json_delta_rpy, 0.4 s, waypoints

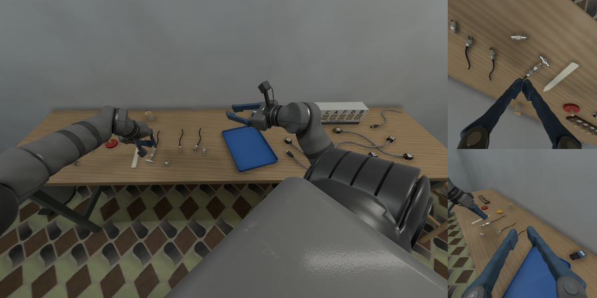R 448 -435 244, 92 11 -38, 20 -96 20, 22. L 684 -173 79, 32 -34 -88, 39 90 -21, 0. Camera 78 -52 644, 49 -44 -75, -67 -74 0

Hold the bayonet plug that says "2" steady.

{"right": {"position": {"x": -0.2, "y": 0.0, "z": -0.1}}, "left": {"position": {"x": 19.2, "y": -0.7, "z": -54.8}, "rotation": {"roll": 8.7, "pitch": -9.0, "yaw": -23.8}, "grip": 0.18}}
